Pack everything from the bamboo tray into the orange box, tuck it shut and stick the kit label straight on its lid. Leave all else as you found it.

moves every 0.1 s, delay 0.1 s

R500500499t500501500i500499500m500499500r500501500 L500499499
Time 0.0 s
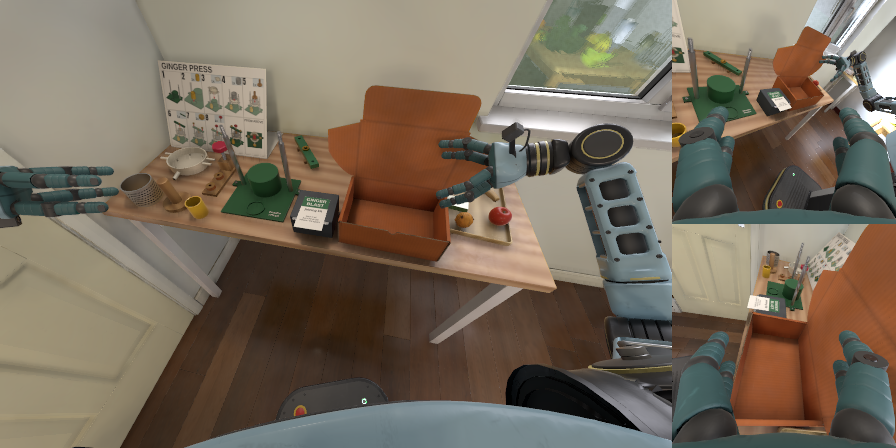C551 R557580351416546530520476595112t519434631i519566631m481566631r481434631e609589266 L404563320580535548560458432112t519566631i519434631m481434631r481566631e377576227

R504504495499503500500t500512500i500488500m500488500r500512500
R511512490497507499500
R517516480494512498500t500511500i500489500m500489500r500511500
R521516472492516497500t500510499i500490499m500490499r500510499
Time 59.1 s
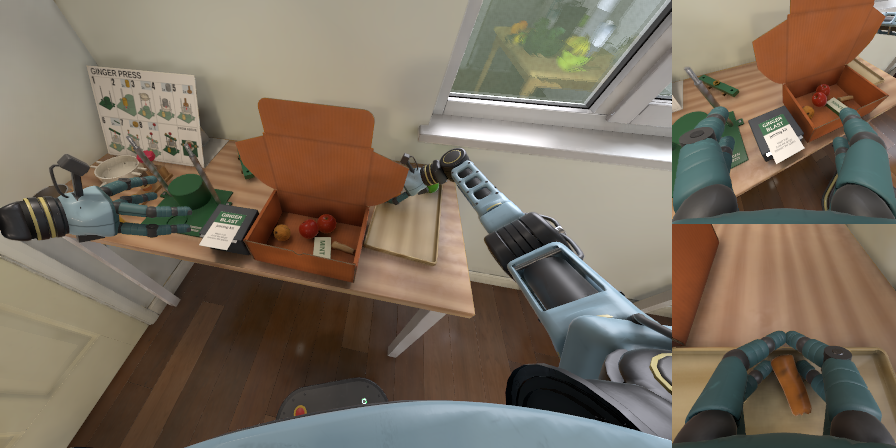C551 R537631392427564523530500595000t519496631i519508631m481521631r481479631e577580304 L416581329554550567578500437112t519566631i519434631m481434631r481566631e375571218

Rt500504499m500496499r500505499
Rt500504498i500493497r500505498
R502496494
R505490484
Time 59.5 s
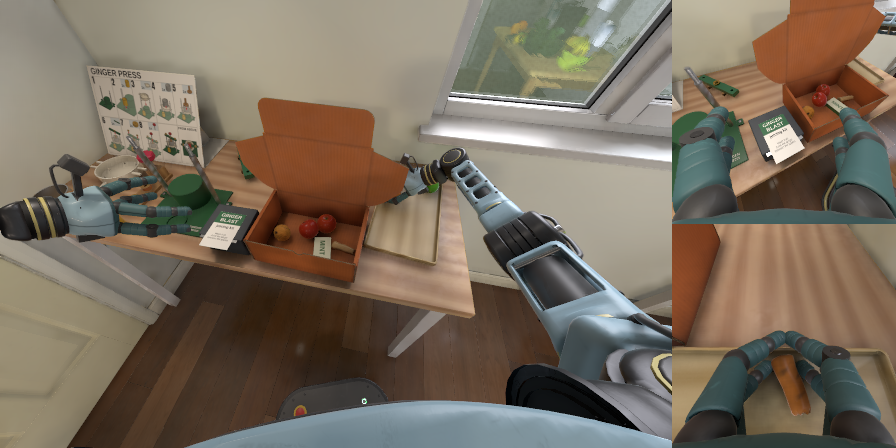C551 R537631391427564522529500596000t519495631i519508632m481521631r481480631e576580304 L416581329554550567578500437112t519566631i519434631m481434631r481566631e375571218

R508485469
R511480452501499500500i500494497e559513456
R510478440e563505449
R508478432500498500500
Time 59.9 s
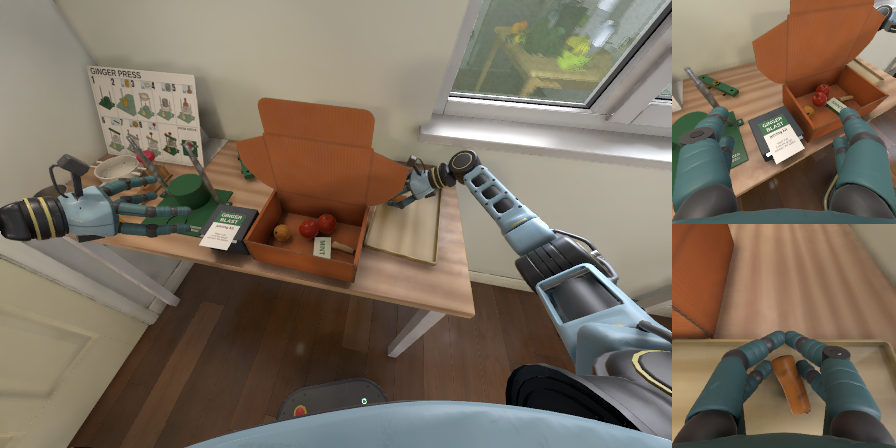C551 R540626381427565523529499596000t519495631i519507631m481521631r481480631e589585295 L416581329555550567578500437112t519566631i519434631m481434631r481566631e375571217

R504478430t500503499
R501478431499498500500i500495498
R495477432
R488476434499498500500
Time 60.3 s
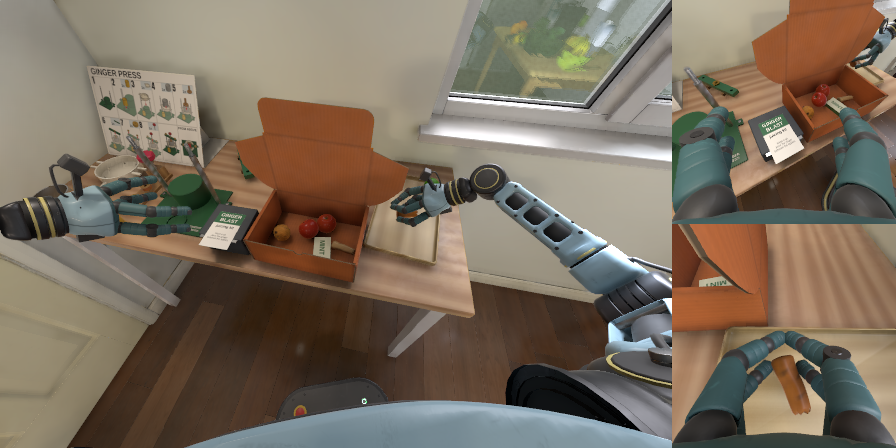C551 R541619358428565523529498596000t519495631i519507631m481521631r481480631e609581277 L416581329555550567578500437112t519566631i519434631m481434631r481566631e375571218

R477475438499497500500
R466474444
R455474454499497500500t500502499
R446475466499497500500t500502499
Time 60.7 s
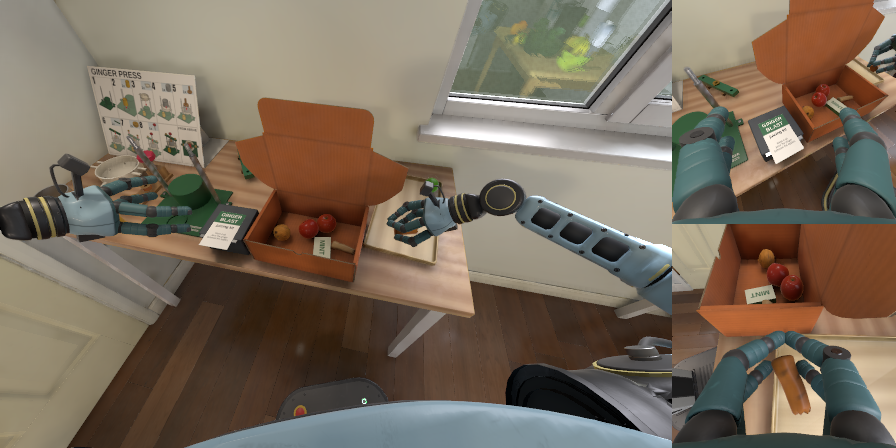C551 R533611338428566521527499596000t519495631i519507631m481521631r481480631e619568267 L416581329555550567578500437112t519566631i519434631m481434631r481566631e375571218

R439478478500496500500t500502499
R434482489500495499500t500502499i500496498
R432487497500493498500t500502499
R431492504500491496500t500502499
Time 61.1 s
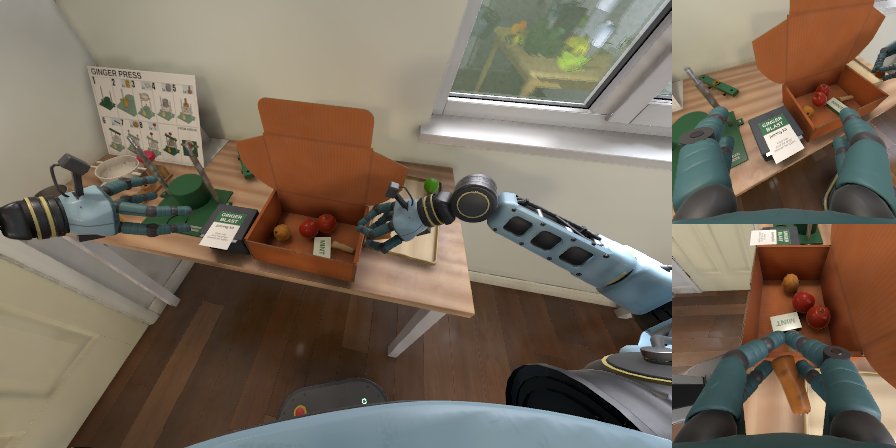C551 R513604331428567517522499597000t519494631i519507631m481521631r481480631e614575273 L416581329554550567578500437112t519566631i519434631m481434631r481566631e375571218

R431498510500489495500t500502499
R431504515500486493500i500496498
R434511518501484492500
R437519520501482491500
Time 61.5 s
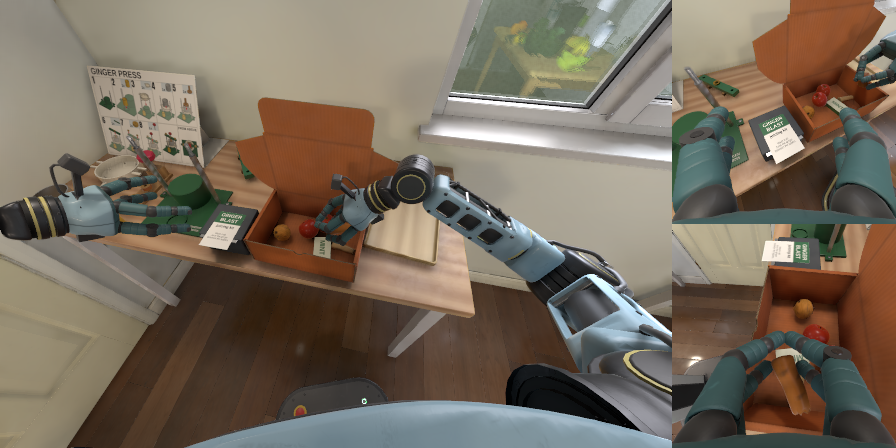C551 R490604334431572507509499600000t519494631i519507631m481521631r481480631e593587290 L416581329554550567578500437112t519566631i519434631m481434631r481566631e375571218

R443529520501481491500
R449539519500481491500
R458547516500483491500
R469551512501485493500
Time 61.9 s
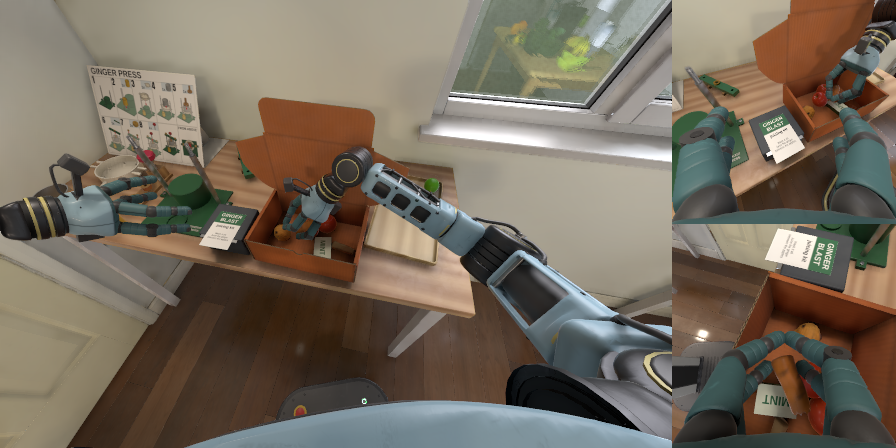C551 R470615341439579492486499599000t519494631i519507631m481521631r481480631e569587302 L416581329554550567578500437112t519566631i519434631m481434631r481566631e376571218

R480548507501489495500
R490539503501493497500
R496526501
R500514501501499499500
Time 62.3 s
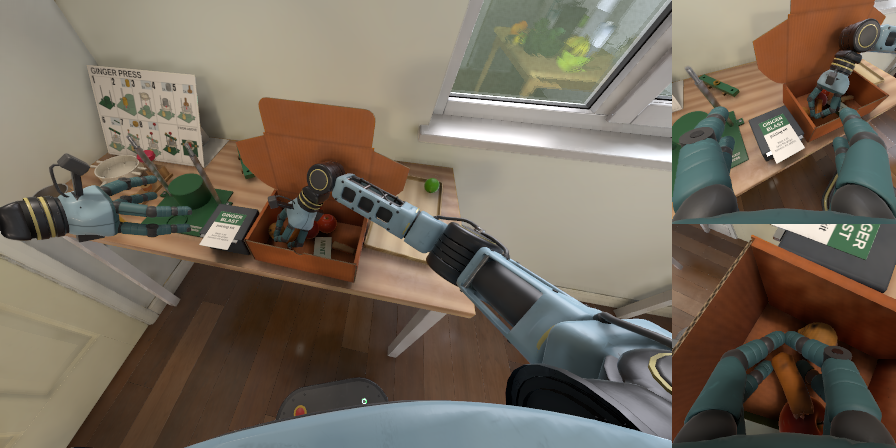C551 R463630343446583485473500596000t519494631i519507631m481521631r481480631e554586304 L416581329554550567578500437112t519566631i519434631m481434631r481566631e376571218

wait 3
Rt500502498
hold
R502500499
R503500500i500497498
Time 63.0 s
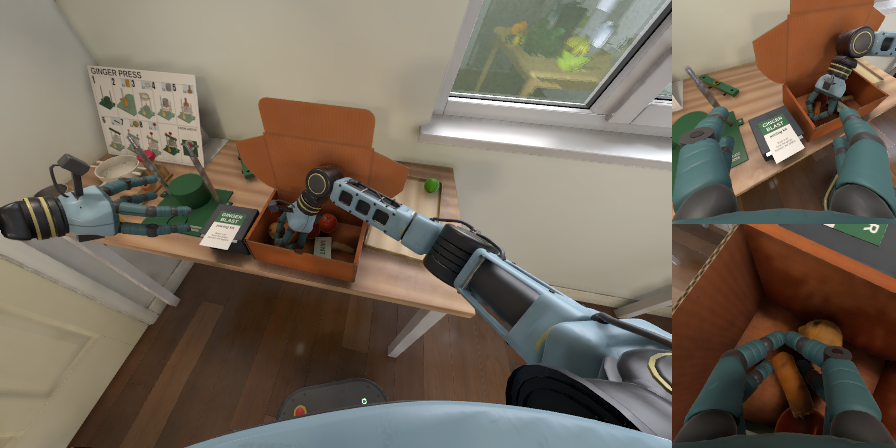C551 R462632343447583485473500596000t519494630i519507631m481520631r481480631e552587303 L416581329554550567578500437112t519566631i519434631m481434631r481566631e376571218

hold
Rm500496499
R501500499
hold
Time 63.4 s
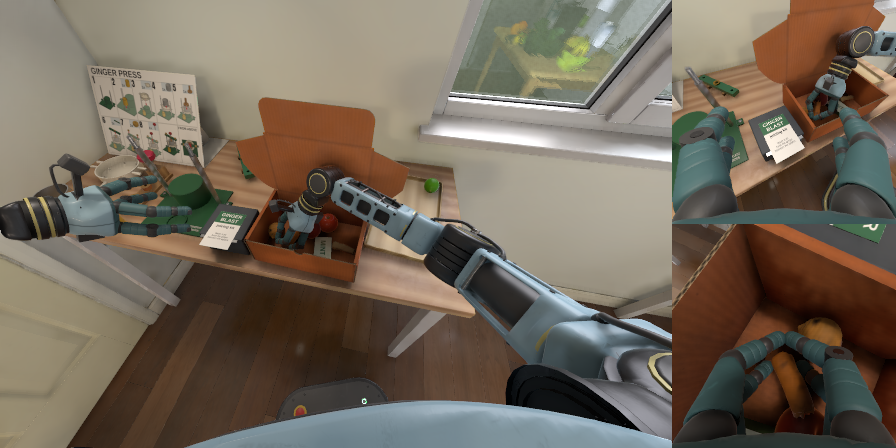C551 R463632343447583485473500596000t519494630i519507630m481520631r481480631e552587303 L416581329554550567578500437112t519566631i519434631m481434631r481566631e376571218

hold
hold
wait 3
R501499499t500501500r500504499
R502497499t500495501i500503500m500500499r500500499e502496502
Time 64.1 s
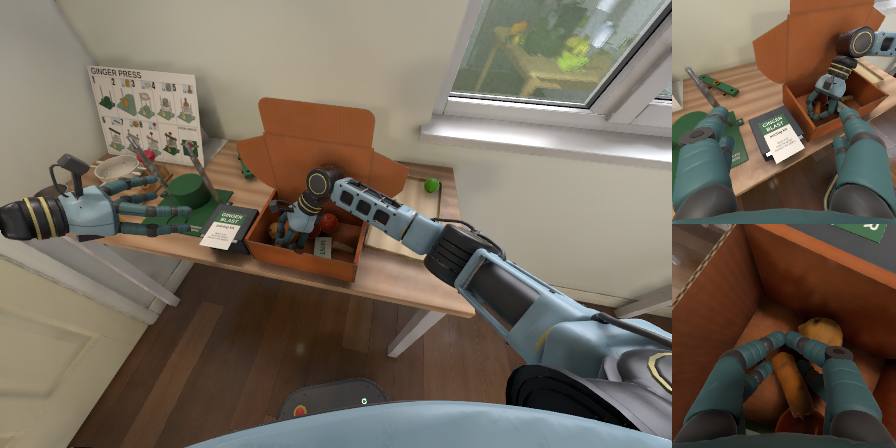C551 R463632343447583485473500596000t519494630i519507630m481520631r481480631e552587303 L416581329554550567578500437112t519566631i519434631m481434631r481566631e376571218

R504487500500503500500t500480502i500518502m500508500r500491500
R507475500500507500500t500469501i500530501m500516500r500484500
R514462501499513500500t500472500i500529501m500516501r500484501
R521457502499519500500i500521499m500511500
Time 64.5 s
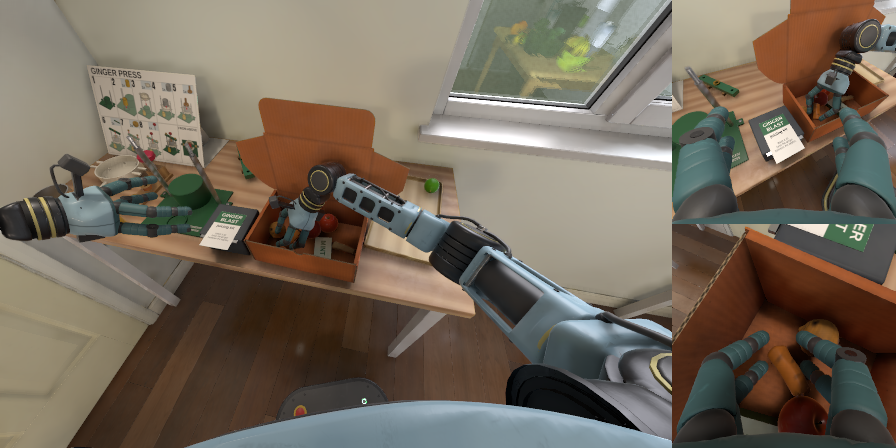C551 R464628343446583488477500597038t519472632i519526632m481529631r481471631e555586304 L416581329555550567578500437112t519566631i519434631m481434631r481566631e376571218

R527459503499522500500i500509499
R530465502499523500500t500499500
R533471502499524500500i500499500
R536477501499524500500i500499500
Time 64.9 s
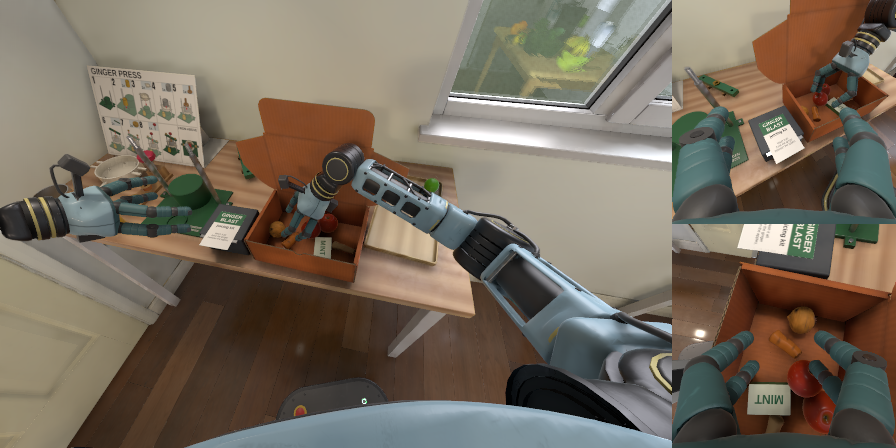C551 R473614345445583501503501600062t519461631i519539631m481537631r481463632e565584304 L416581329555550567578500437112t519566631i519434631m481434631r481566631e376571218

R538481499499524500500
R541484497499523500500
R544487496499523500500t500501500i500499500e537496487
R547490494499523500500e539495485
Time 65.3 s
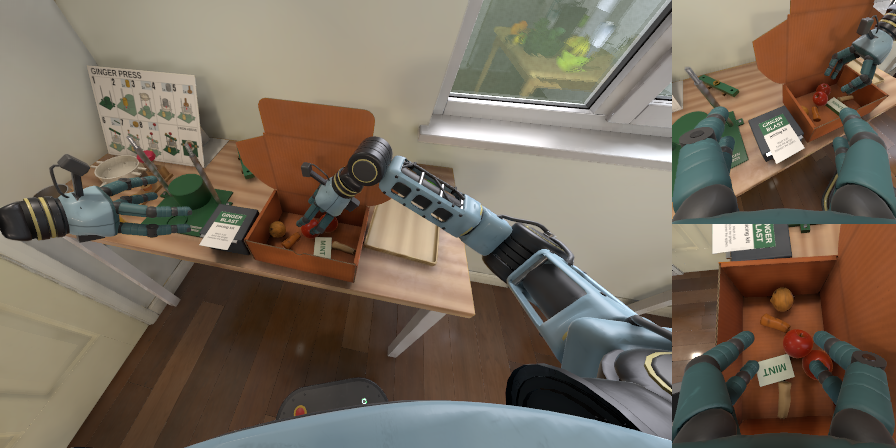C551 R486608345447583516531501595061t519461632i519539631m481537631r481463632e577584301 L416581329555550567578500437112t519566631i519434631m481434631r481566631e376571218

R551492492499524499500
R554494490499524499500
R558496488499524499500
R561499487499524499500
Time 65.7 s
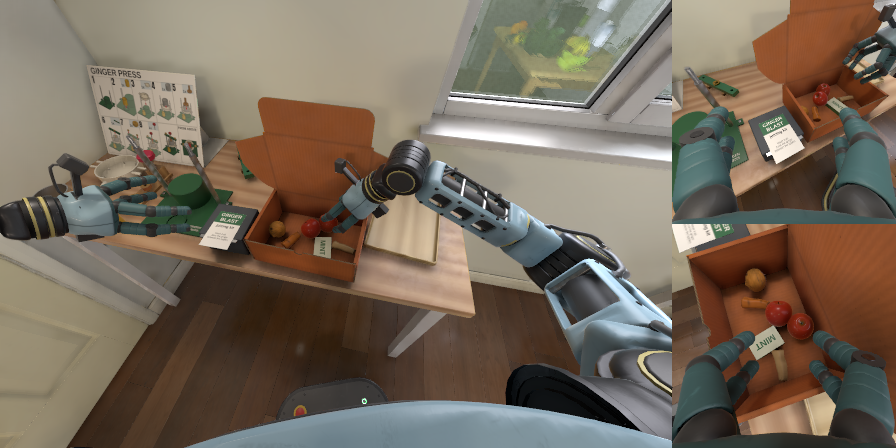C551 R503605343454584530556502583060t519462632i519538631m481537631r481463632e592582295 L416581329555550567578500437112t519566631i519434631m481434631r481566631e375571218

R564501487499524499500
R565503488498524499500
R565505492498523499500
R563506496499523499500
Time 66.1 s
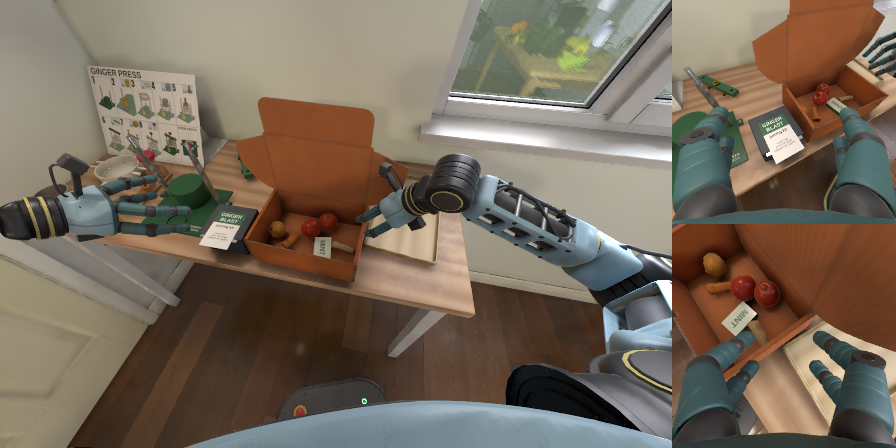C551 R524605340464584541577502563060t519462632i519538631m481537631r481463632e607577283 L416581329555550567578500437112t519566631i519434631m481434631r481566631e375571218

R559507503499524499500
R555508509499524499500
R551508516499524499500
R546509522499524499500
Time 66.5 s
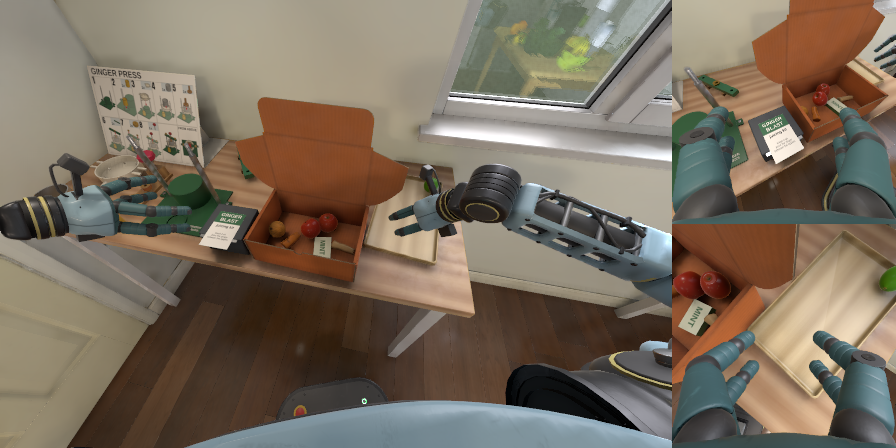C551 R544608342477585548592503539060t519462632i519538631m481537631r481463632e618566272 L416581329555550567578500437112t519566631i519434631m481434631r481566631e375571218

R541509529499524499500e499501502
R536509535499524499500
R532508541500524499500
R528509544500524499500
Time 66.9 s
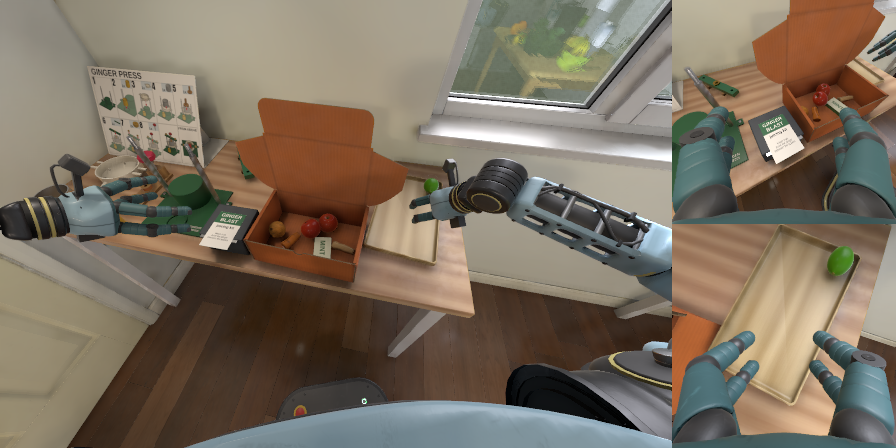C551 R558611352491586551599503512060t519462632i519538631m481537631r481463632e619565271 L416581329554550567578500437112t519566631i519434631m481434631r481566631e375571218

R524509547500524499500
R521509550500524499500
R519509551500524499500
R517509552500524499500
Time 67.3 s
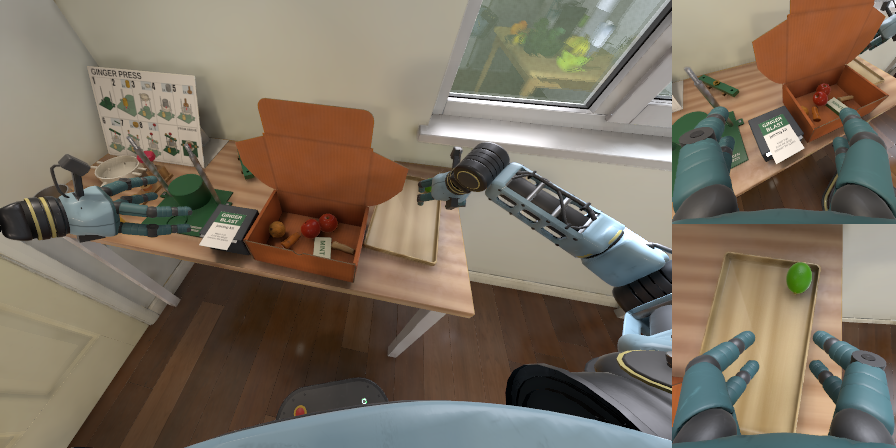C551 R567614369506586550599502484060t519462632i519538631m481537631r481463632e612574279 L416581329554550567578500437112t519566631i519434631m481434631r481566631e375571218

R514509552500524499500
R512509552500524499500e454505542
R510509549500524498500
R508509545500523498500
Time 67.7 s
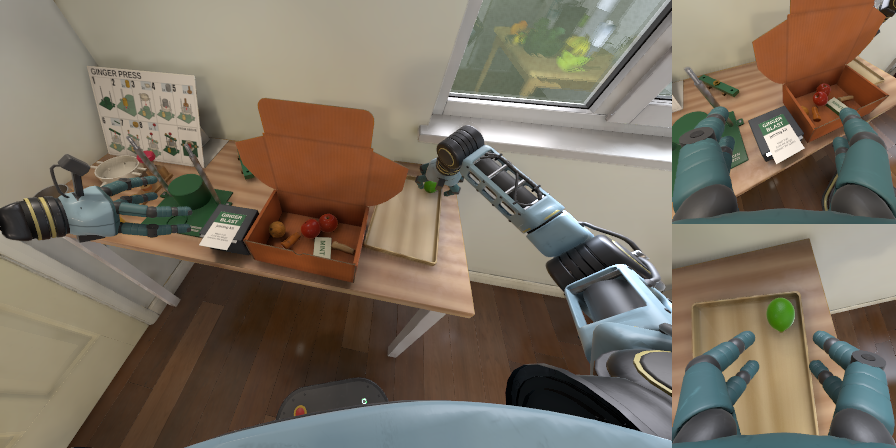C551 R574618389522587544588501453060t519462632i519538631m481537631r481463632e594579295 L416581329554550567578500437112t519566631i519434631m481434631r481566631e375571218

R505508533500520498500
R503506522501516499500
R501503510501510499500
R500501504
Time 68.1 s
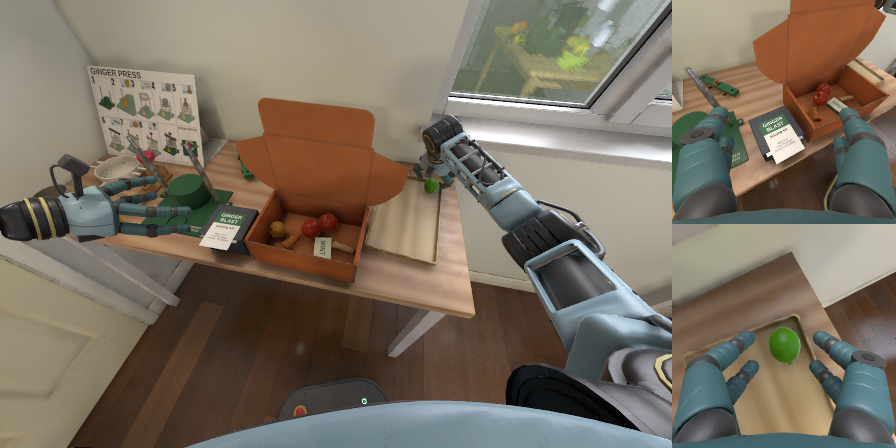C551 R576621398531587539578500437060t519462632i519538631m481537631r481463632e583577303 L416581329554550567578500437112t519566631i519434631m481434631r481566631e376571217

hold
hold
hold
hold
hold
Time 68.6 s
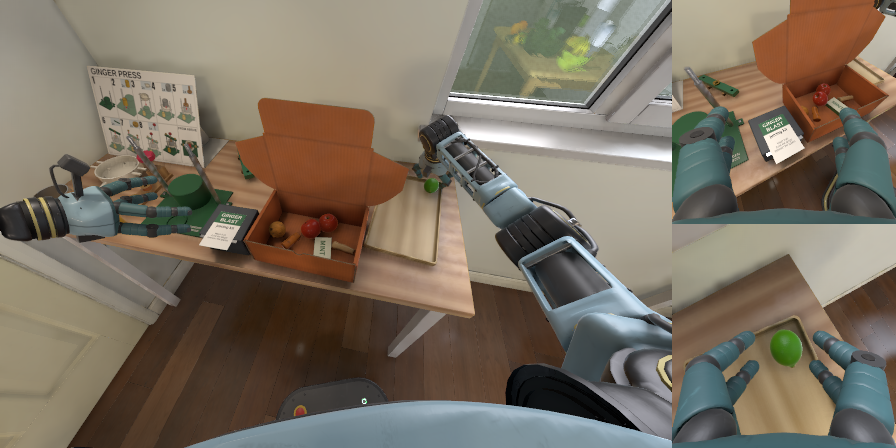C551 R576621399533586538576500435060t519462632i519538631m481537631r481463632e580577304 L416581329554550567578500437112t519566631i519434631m481434631r481566631e375571218

R499499499
hold
R499499499
hold
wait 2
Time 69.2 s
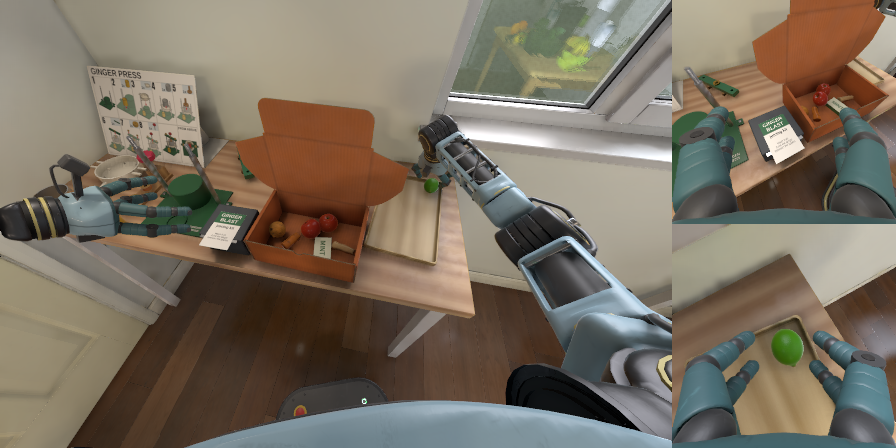C551 R575621399533586538576500435060t519462632i519538631m481537631r481463632e580577304 L416581329554550567578500437112t519566631i519434631m481434631r481566631e375571218

R502507500t500505500i500495500m500495500r500505500
R504515501
R505522502t500505500i500495500
R506524502t500505499i500495499m500495500r500505499
R505522501t500505500i500495500m500495500r500505500
